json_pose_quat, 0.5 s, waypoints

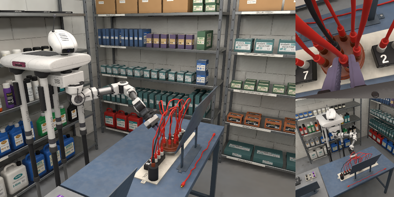R 890 58 132, 71 -1 -70, -2 -100 0, 15. Base. Camera 1479 -1237 835, -45 84 -31, 88 47 -1
{"arm": {"position": [0.890, 0.058, 0.132], "rotation": [0.001, 0.922, -0.008, 0.387], "gripper": 0.015}, "base": [0.000, 0.000, 0.000]}

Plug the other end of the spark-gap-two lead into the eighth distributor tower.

{"arm": {"position": [0.888, 0.056, 0.116], "rotation": [0.003, 0.913, -0.003, 0.408], "gripper": 0.000}}
